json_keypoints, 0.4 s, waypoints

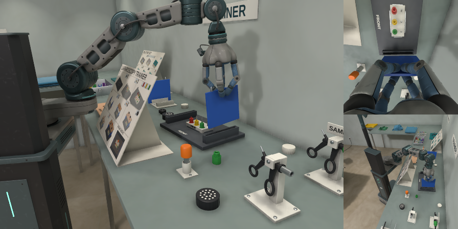R -52 -668 189, -2 -9 -100, -32 -94 9, 10, tips 0 -13 156, 13 0 157, 0 16 157, -15 0 156. Base. Camera -896 -432 390, 95 -7 -30, -9 -100 -5
{"arm": {"points": [-49.6, -657.3, 308.6, -47.7, -653.9, 187.8, -57.3, -681.9, 190.5], "thumb": [0.0, -13.2, 156.1], "index": [13.2, 0.0, 156.6], "middle": [0.0, 15.5, 156.5], "ring": [-15.5, 0.0, 156.5]}, "base": [0.0, 0.0, 0.000]}

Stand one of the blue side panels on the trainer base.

{"arm": {"points": [-52.2, -662.2, 287.8, -49.6, -655.9, 167.6, -56.1, -675.0, 168.1], "thumb": [0.0, 6.8, 144.1], "index": [-19.8, 0.0, 132.6], "middle": [0.0, -17.5, 132.5], "ring": [17.6, 0.0, 132.5]}, "base": [0.1, 0.0, 0.000]}
